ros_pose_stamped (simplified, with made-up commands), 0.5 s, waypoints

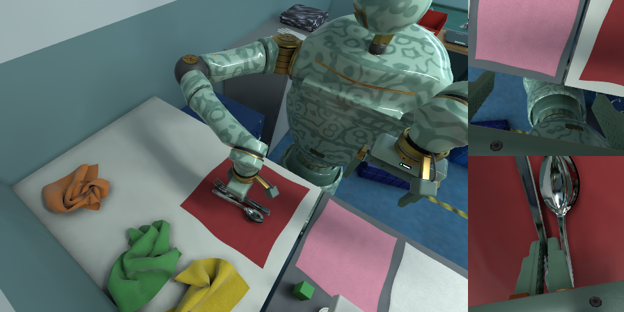R 504 -125 823, 0 0 -100, 100 9 0, 7. L 394 143 1002, 0 0 -100, -2 -100 0, 110. Base. Camera 773 7 1405, -51 -32 -79, -57 82 4
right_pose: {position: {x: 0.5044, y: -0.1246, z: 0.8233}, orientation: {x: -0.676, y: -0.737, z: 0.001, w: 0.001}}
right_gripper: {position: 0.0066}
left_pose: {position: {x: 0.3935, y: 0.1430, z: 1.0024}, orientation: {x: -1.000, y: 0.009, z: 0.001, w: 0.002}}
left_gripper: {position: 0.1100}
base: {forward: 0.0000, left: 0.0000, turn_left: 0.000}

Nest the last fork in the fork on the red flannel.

right_pose: {position: {x: 0.5044, y: -0.1247, z: 0.8062}, orientation: {x: -0.679, y: -0.734, z: 0.002, w: 0.001}}
right_gripper: {position: 0.0057}
left_pose: {position: {x: 0.3935, y: 0.1429, z: 1.0024}, orientation: {x: -1.000, y: 0.009, z: 0.001, w: 0.002}}
base: {forward: 0.0001, left: -0.0001, turn_left: 0.000}
